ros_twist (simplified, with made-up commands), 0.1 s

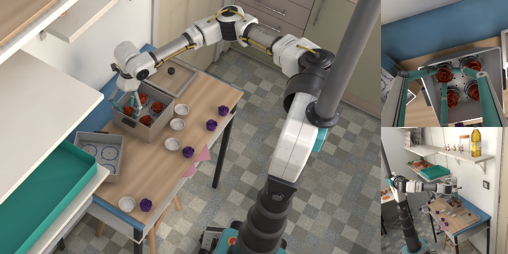R 627 -167 82, 0 0 -100, -80 -59 0, 40, tips 0 -27 199, 23 13 200, -22 12 199. Base. Camera 53 949 1640, 17 -58 -79, -92 -38 8

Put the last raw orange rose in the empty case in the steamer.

twist: {linear: {x: 0.000, y: 0.000, z: 0.000}, angular: {x: 0.00, y: 0.00, z: 0.00}}
gripper: {position: 0.044}
thumb: {thumb_x: 0.000, thumb_y: -0.012, thumb_z: 0.000}
index: {index_x: 0.000, index_y: 0.000, index_z: 0.000}
middle: {middle_x: 0.000, middle_y: 0.000, middle_z: 0.000}
cmd_vel: {linear: {x: 0.000, y: 0.000}, angular: {z: 0.00}}
